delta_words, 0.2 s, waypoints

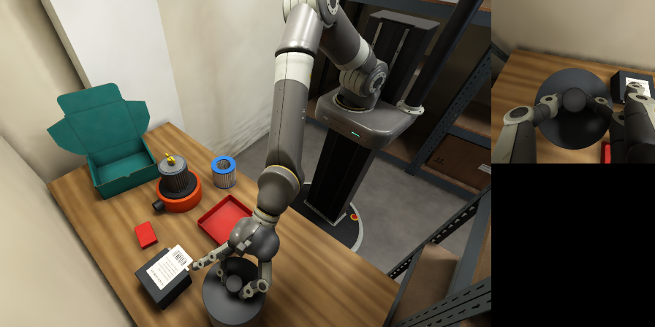R -21 626 200, -37 77 -52, -82 0 57, 29, tips 0 -27 175, 30 103 174, 0 26 177, -30 103 173. Base. Camera 811, 0 72 70, 100 -1 0

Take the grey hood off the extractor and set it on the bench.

R right 1 down 4 tipaway 0 open 1t500498500i500501500m500501500r500501500
